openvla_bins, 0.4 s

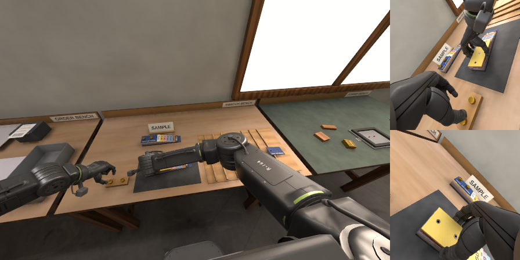R -202 183 652, -1 72 70, -25 -68 69, 52, tips 12 6 104, 18 71 105, 3 71 105, -10 71 102, -24 68 91. L -361 200 549, 0 71 70, -35 66 -67, 17, tips 13 -19 104, 13 -60 105, 5 -37 63, -8 -34 56, -18 -33 51. Base. Camera 624, 0 -71 -71

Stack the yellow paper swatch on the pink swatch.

128 131 131 128 128 128 118 128 126 128 128 128 128 128 128 128 127 129 128 128 128 128 128 128 128 128 128 128 52 128 128 128 128 128 128 128 128 128 128 128 128 128 128 128 128 128 128
